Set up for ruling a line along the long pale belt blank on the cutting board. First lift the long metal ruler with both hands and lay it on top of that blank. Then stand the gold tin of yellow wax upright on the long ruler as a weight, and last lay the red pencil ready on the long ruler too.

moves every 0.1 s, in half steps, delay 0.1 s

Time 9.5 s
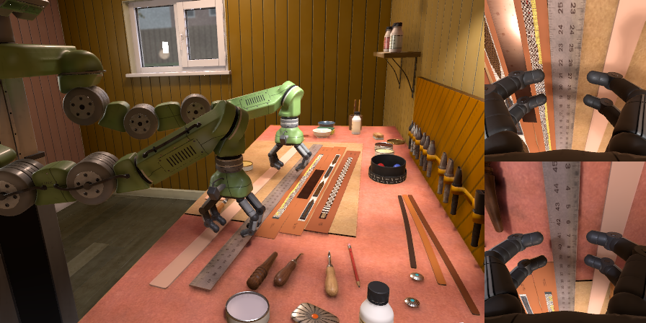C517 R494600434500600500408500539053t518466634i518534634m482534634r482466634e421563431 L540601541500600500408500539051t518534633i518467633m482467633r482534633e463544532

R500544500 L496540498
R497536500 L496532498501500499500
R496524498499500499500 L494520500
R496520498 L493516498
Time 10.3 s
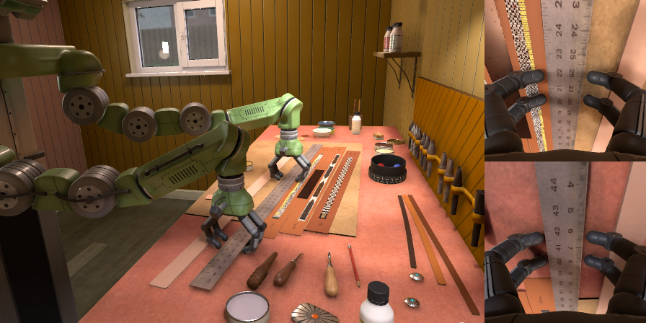C517 R494611434500600500408500539052t518466634i518534633m482534633r482466634e420571431 L540610541501600500408501539051t518534633i518467632m482467632r482534633e463551532

Ri500500499m500500499r500501499 Li500500499m500500499r500499499
R496502498t500506497i500495497m500495497r500505497 Lt500494498i500505498m500505498r500494498
R496498498 Li500505499
R497494500i500495498m500495498r500504498 L494502500t500496499i500505500
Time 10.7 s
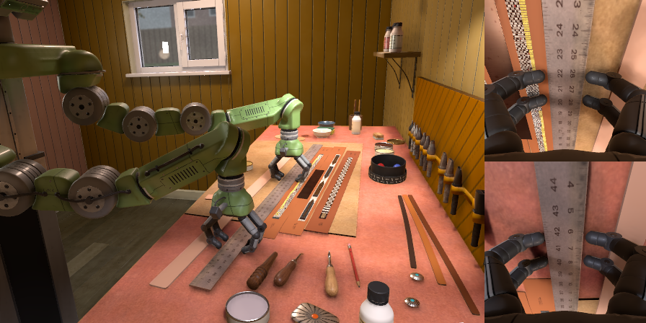C517 R494611434500600500408500539047t518469632i518532632m482532632r482468632e420571431 L540610541501600500408501539046t518531631i518468631m482468631r482531631e463551532

R497492500t500497501i500495499m500495499r500503499 Lt500502501i500505500m500505500r500499500
Ri500499500m500499500r500505500 Lt500503501i500501500m500505500
Ri500501500m500501500r500505500 Li500499500
Rt500500499i500499500m500499500r500501500 Lt500501500i500501500m500501500r500499500
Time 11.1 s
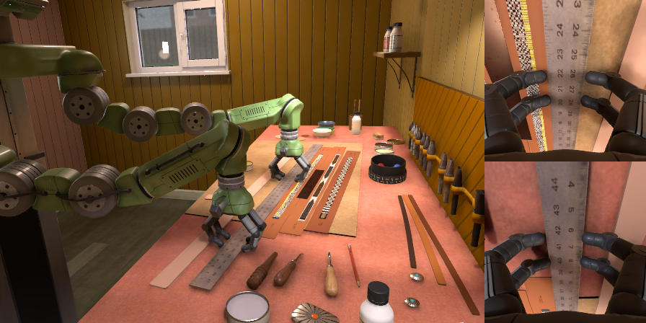C517 R494610434500600500408500539045t518467633i518528630m482528630r482472631e420571431 L540610541501600500408501539046t518532632i518470631m482473631r482530631e463551532

Rt500505498i500493498m500493498r500505498 Lt500496499i500507498m500506498r500493498
hold
Ri500493498m500493498r500506498 Lt500497498
Rt500502499i500493497m500493497r500508497 Lt500496498i500506499m500508498r500491498
Rt500503499i500492497m500492497 Lt500495498i500507498m500509497r500490497
Ri500491497m500491497r500510497 Li500508498m500510497r500489497
R496496498t500504498r500511496 L494496500t500494498i500509497m500511496r500488496
R496488498i500490496m500490496 L494490500t500493498i500510497m500512496r500487496
